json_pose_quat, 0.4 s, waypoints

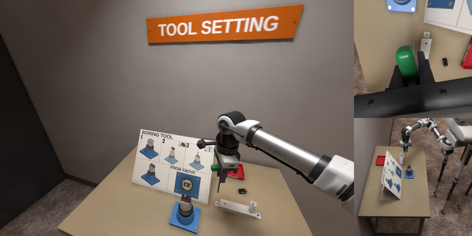R 636 -141 237, 0 0 -100, 100 4 0, 17. Base. Camera 262 5 641, 91 5 -41, 5 -100 0
{"arm": {"position": [0.636, -0.141, 0.237], "rotation": [0.001, 0.691, 0.722, 0.000], "gripper": 0.017}, "base": [0.000, 0.000, 0.000]}

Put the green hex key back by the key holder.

{"arm": {"position": [0.639, -0.201, 0.237], "rotation": [0.000, 0.935, 0.355, 0.000], "gripper": 0.000}}
